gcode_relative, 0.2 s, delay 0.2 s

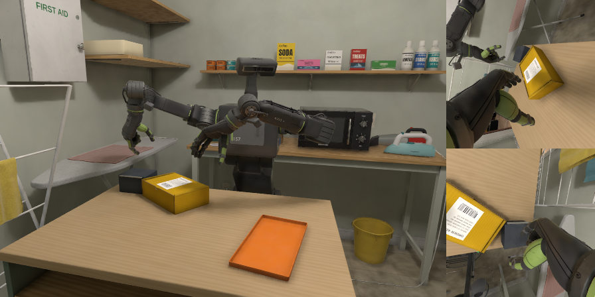R 427 -351 199, -61 20 -77, 59 -54 -60, 41, tips 15 8 125, 15 85 125, 6 44 74, -10 40 66, -21 39 60. L 513 -52 193, 35 -22 -91, 45 89 -4, 91, tips 15 6 124, 21 -100 125, 4 -100 125, -13 -100 122, -28 -100 105. Base. Camera 1465 253 445, -94 -25 -21, -26 96 1

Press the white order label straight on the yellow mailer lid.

M2
